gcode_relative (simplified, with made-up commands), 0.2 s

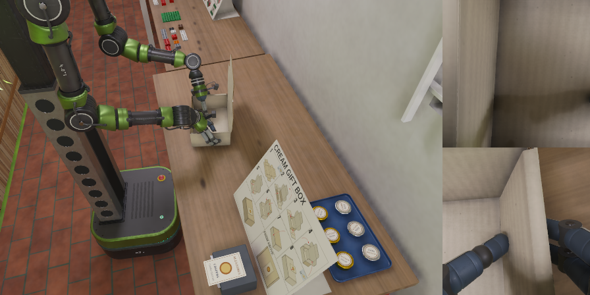R 484 -116 36, 55 -8 -83, -10 -99 4, 21, tips 0 -14 142, 12 24 145, -12 24 145. L 469 91 19, 23 2 -97, -10 -99 -5, 126, tips 0 76 145, 12 -74 147, -12 -74 147. Base. Camera 427 -1092 1052, 5 67 -74, 99 -12 -4

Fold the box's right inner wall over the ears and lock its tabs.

T1 G91 G1 X-0.4 Y-2.6 Z-2.0 A-0.8 B0.4 C0.0 S5.8
T1 M100 (thumb) 0.0 1.5 -0.4
T1 M100 (index) 0.0 -1.2 -0.1
T2 G91 G1 X-0.4 Y0.4 Z0.2
T2 M100 (thumb) 0.0 -1.1 0.1
